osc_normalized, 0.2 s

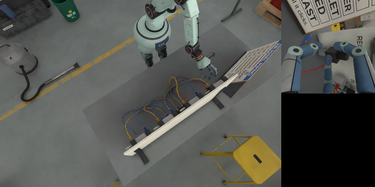R 608 50 992, 83 15 -54, 48 -68 55, 30, tips 0 -23 147, 20 11 147, -20 11 147. Base. Camera 835 -601 2083, -35 14 -93, 55 83 -8

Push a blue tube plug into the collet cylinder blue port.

[0.011, 0.023, -0.287, 0.120, 0.076, -0.026, 0.58, 0.000, 0.000, 0.000, 0.000, 0.000, 0.000, 0.000, 0.000, 0.000, 0.000, 0.000, 0.000]
